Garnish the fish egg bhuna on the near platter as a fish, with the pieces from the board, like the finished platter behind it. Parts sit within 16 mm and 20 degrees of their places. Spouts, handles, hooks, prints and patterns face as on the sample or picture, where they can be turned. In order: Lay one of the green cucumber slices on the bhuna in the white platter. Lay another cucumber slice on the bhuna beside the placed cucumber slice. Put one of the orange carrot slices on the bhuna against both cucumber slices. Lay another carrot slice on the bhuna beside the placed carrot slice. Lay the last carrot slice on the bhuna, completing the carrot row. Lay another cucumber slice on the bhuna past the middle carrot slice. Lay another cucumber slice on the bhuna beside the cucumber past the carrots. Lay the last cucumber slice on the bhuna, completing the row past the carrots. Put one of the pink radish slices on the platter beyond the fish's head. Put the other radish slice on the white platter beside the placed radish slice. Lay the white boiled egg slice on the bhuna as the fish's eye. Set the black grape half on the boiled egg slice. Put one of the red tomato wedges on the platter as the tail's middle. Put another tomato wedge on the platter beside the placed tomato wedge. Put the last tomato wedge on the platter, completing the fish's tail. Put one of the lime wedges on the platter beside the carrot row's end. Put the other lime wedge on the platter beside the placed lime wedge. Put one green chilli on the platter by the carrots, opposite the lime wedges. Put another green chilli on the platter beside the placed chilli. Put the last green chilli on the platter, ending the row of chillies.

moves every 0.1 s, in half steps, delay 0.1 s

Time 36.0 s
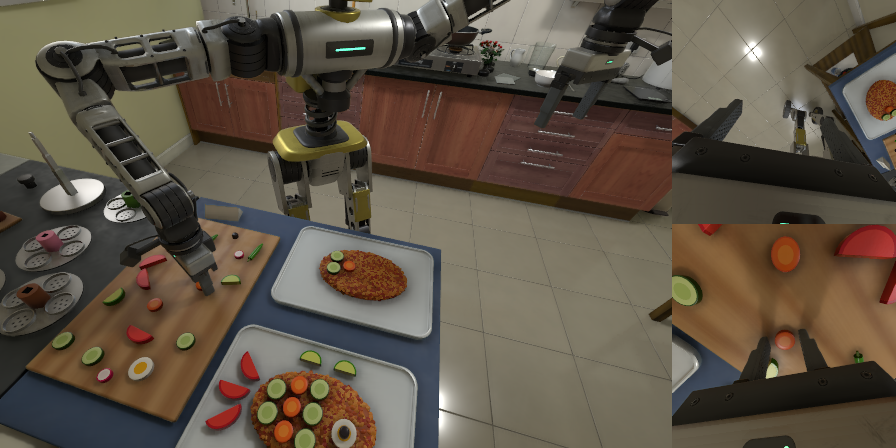C543 R436639347500600500427500568041e391551392 L618565401500600500409500458110e616504473

hold
hold
R498492500
R498482500
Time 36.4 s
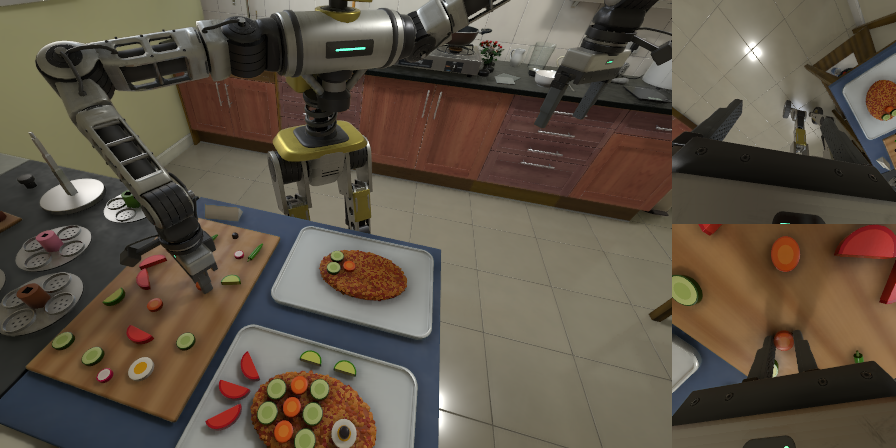C543 R436639347500600500427500568026e391551392 L618565401500600500409500458110e616504473

R500468500
R502458500
R500462500
R500482500
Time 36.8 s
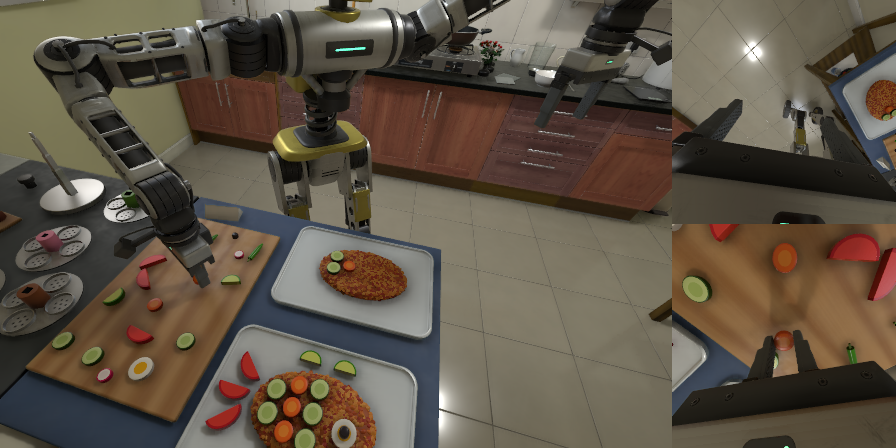C543 R436633347500600500427500568026e389549394 L618565401500600500409500458110e616504473

hold
hold
hold
R520490502500486500500
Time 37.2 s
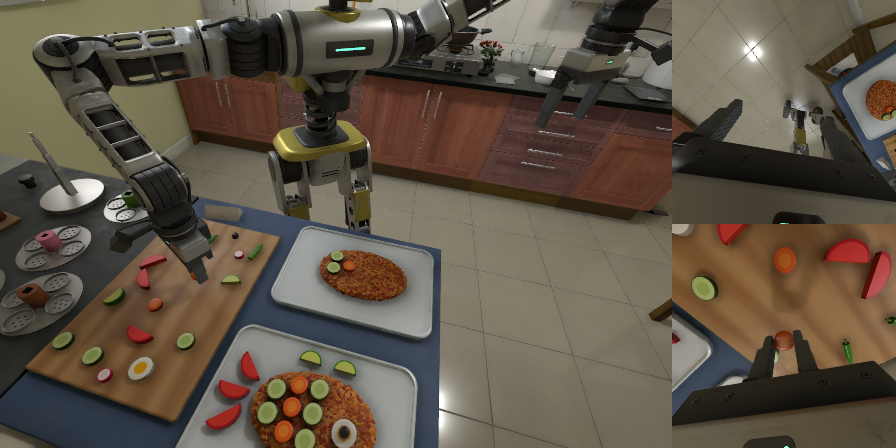C543 R436631347500600500427500568026e389549394 L618565401500600500409500458110e616504473

R543480503500474500500
R565474502500468500500
R579474505500468500500
R593484505500468500500e538512447
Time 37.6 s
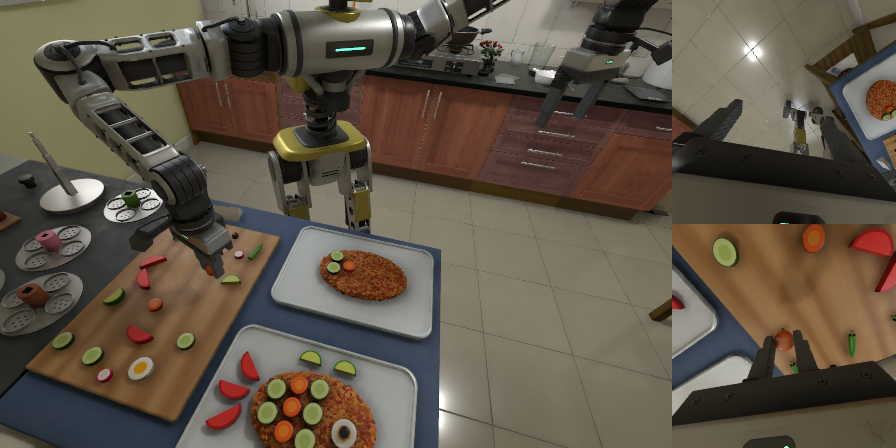C543 R447626347500600500415500553026e391550391 L618565401500600500409500458110e616504473

R601494506500468500500e553514437
R605498505500468500500e563512434
R608500507500470500500
R608500507500470500500
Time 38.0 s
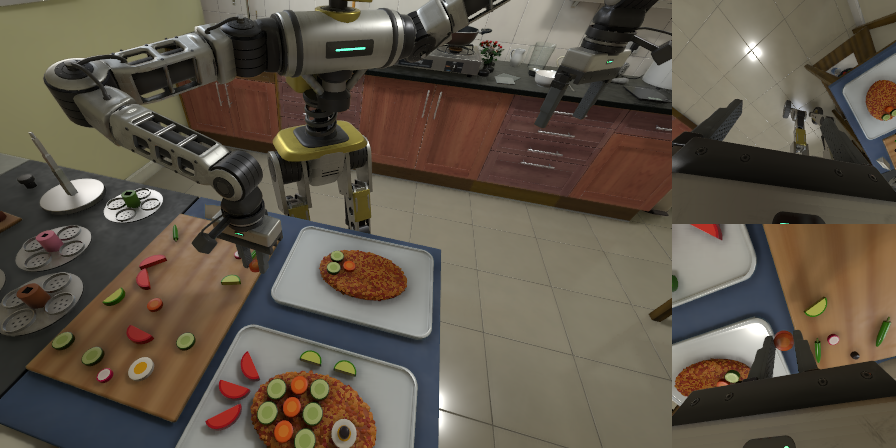C543 R469625349500600500405500531026e402553378 L618565401500600500409500458110e616504473

R608500507500468498500
R608500507500468498500
R605502505500468500500
R597508506500470500500
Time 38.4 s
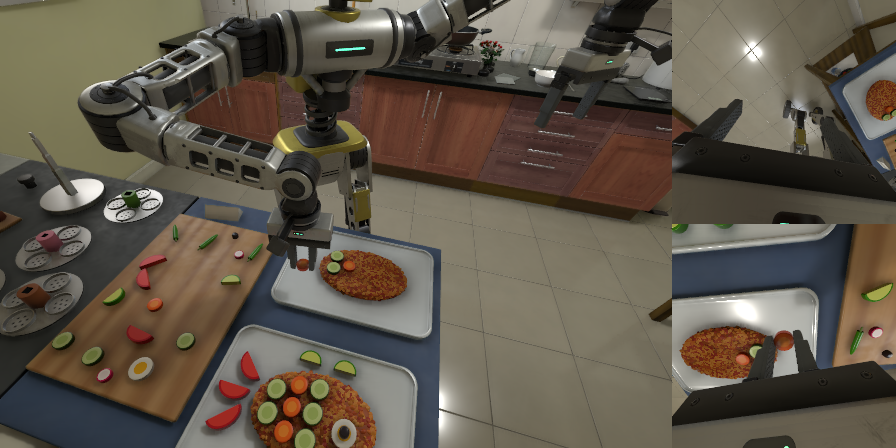C543 R492625350500600500400500508026e420557366 L618565401500600500409500458110e616504473

R587516506500470498500
R569526504500468498500
R551532502500470500500
R526534501500482500500
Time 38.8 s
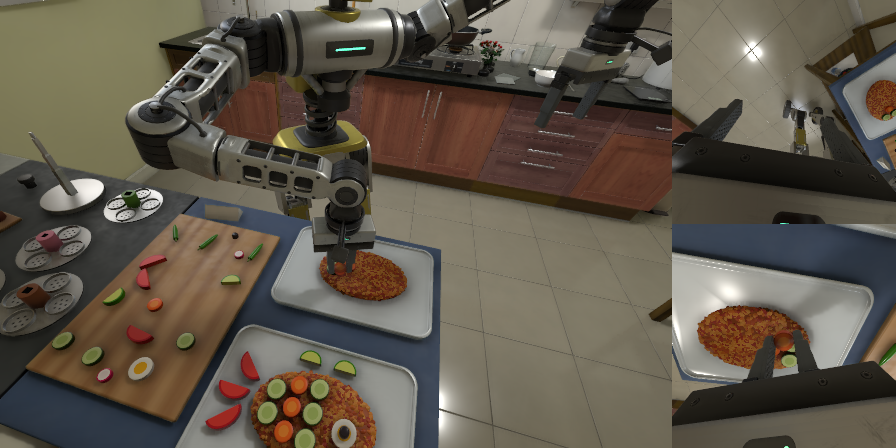C543 R509629351500600500401500484026e438560360 L618565401500600500409500458110e616504473

R508532501
R500524502
R500516500498500498506
hold
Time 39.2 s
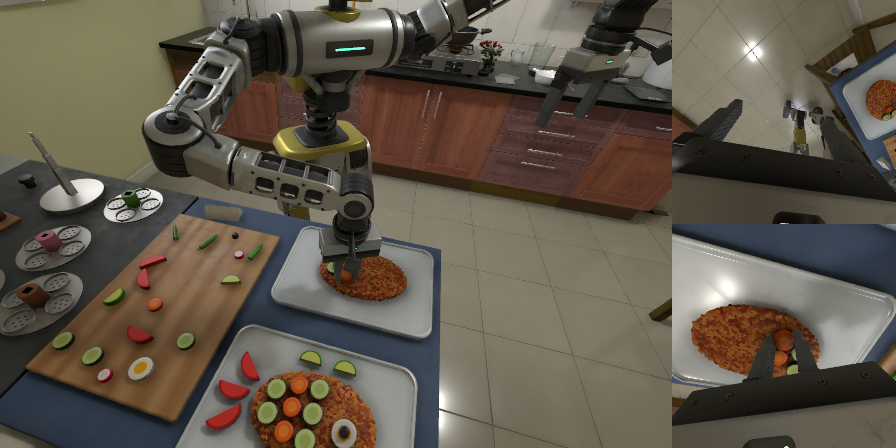C543 R512635351500600500402500479026e442563360 L618565401500600500409500458110e616504473

R498502500500500500500
hold
hold
hold
R500486500
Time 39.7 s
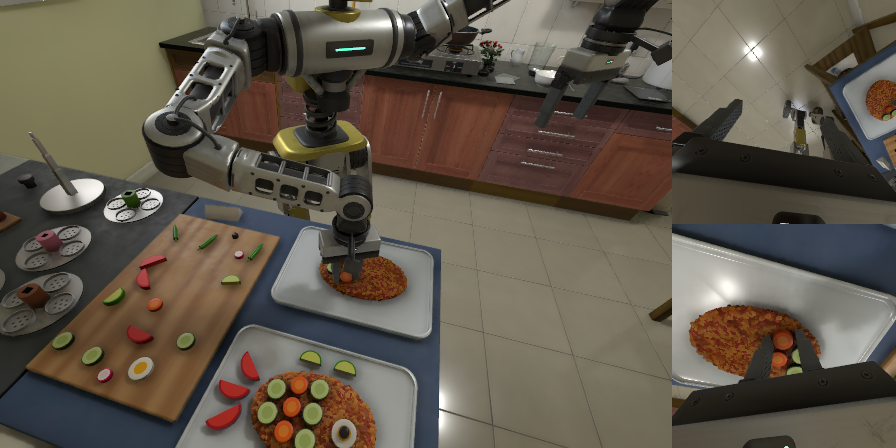C543 R512636351500600500402500479032e442564360 L618565401500600500409500458110e616504473

R498472498500502500500
R483460496500508500500
R465458494500516500508
R438466489500520500500
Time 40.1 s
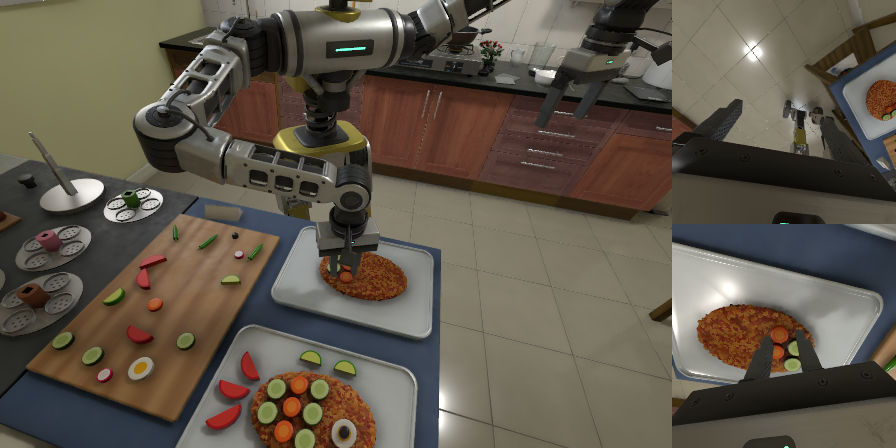C543 R509629351500600500401500483032e440561360 L618566401500600500409500458110e616504473

R420476486500520500500e427474517
R407488483500520500500
R401496482500520500500
R399500482502520500500
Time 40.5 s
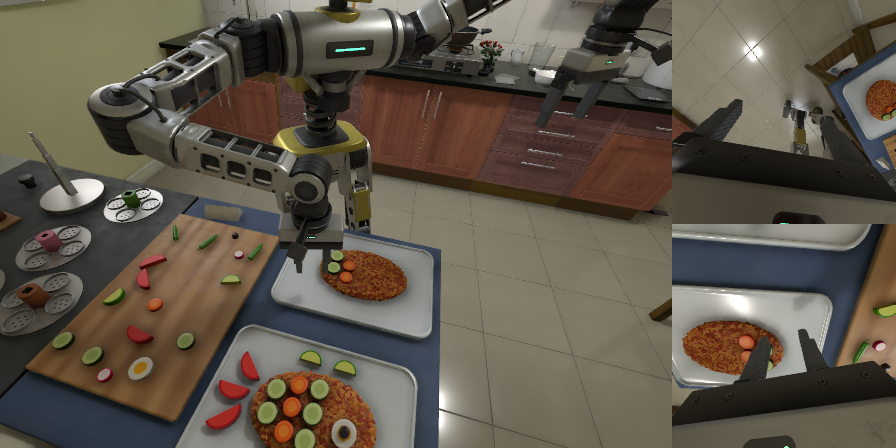C543 R491625348500600499400500499040e425556364 L618566401500600500409500458110e616504473

R399500482502520500500
R399500482500520502500
R399500482500518502500
R399500480500518500500
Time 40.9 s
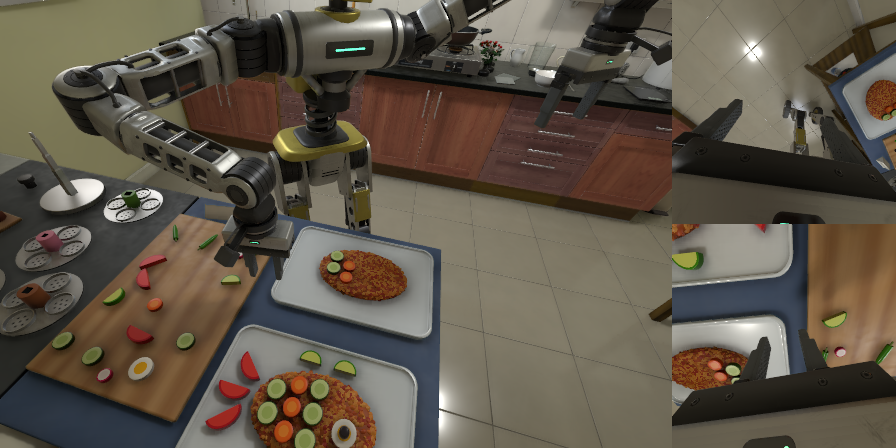C543 R469625344500600500401500514040e408554373 L618565401500600500409500458110e616504473

R399500480500520500500
R399500482500520502500
R399502482500520502500
R399502482500520500500
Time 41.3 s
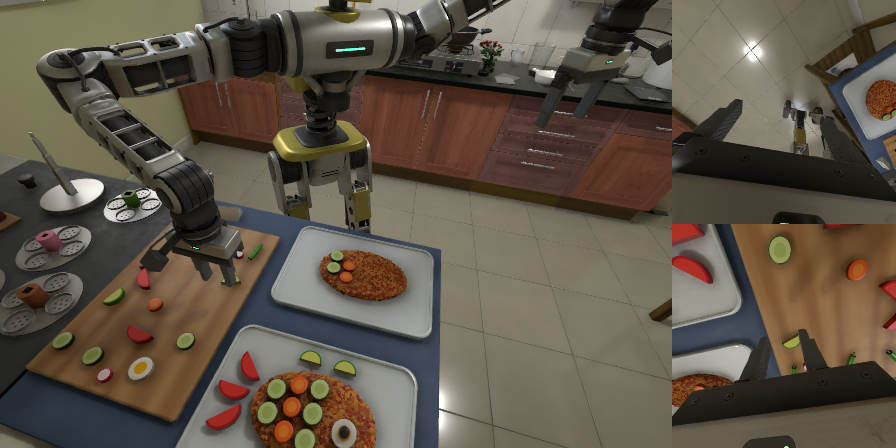C543 R447625340500600500404500528040e396551384 L618565401500600500409500458110e616504473

R401504482500520500500
R407508481500520500500
R415514484500520500500
R432520488498520500500
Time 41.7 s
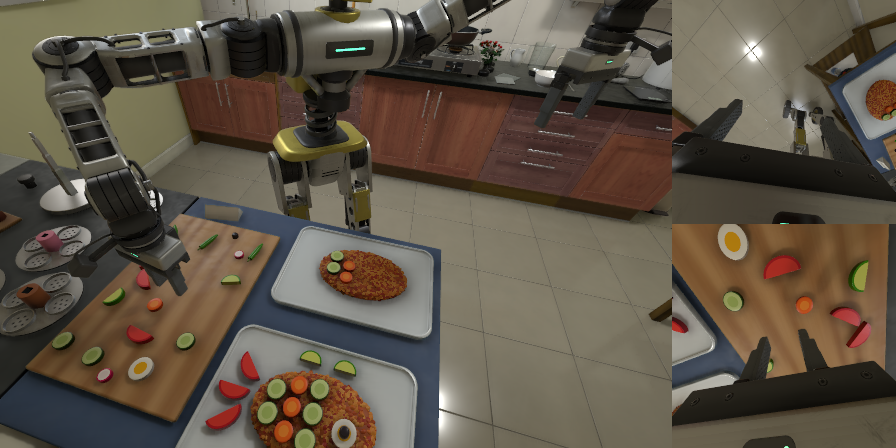C543 R426626336501600500409500542040e390549393 L618565401500600500409500458110e616504473

R451522492500518502500
R471520495500516502500
R490516497500510500500
R496510498500506500500
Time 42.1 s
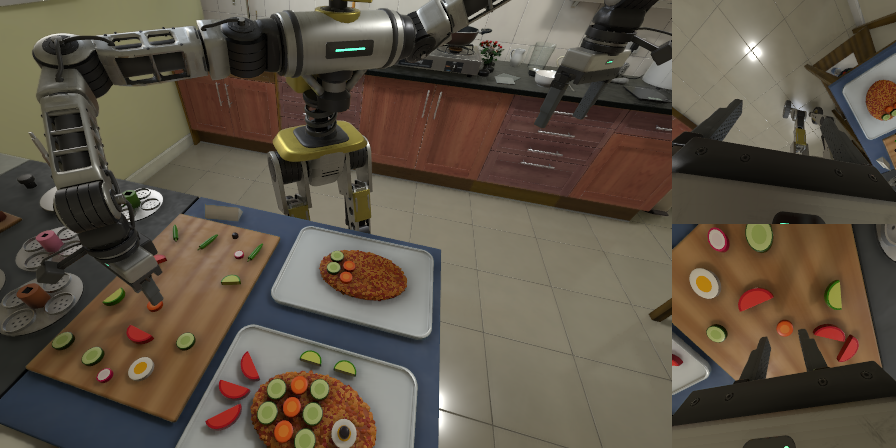C543 R417631334500600500416500554040e389549395 L618565401500600500409500458110e616504473

hold
hold
hold
R502522500
R502542500
